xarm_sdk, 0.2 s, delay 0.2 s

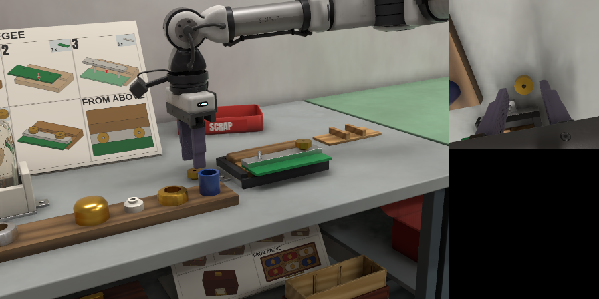R 645 393 841, 0 0 -100, 97 23 0, 42. Base. Camera -200 514 1128, 93 -20 -31, -22 -97 -5
arm.set_servo_cartesian([645.2, 392.7, 840.6, 179.8, -0.1, 103.5])
arm.set_gripper_position(326)
base.move(0.0, 0.0, 0.0)

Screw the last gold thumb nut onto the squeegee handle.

arm.set_servo_cartesian([645.0, 392.8, 829.9, 179.8, -0.1, 103.3])
base.move(-0.1, 0.0, 0.0)
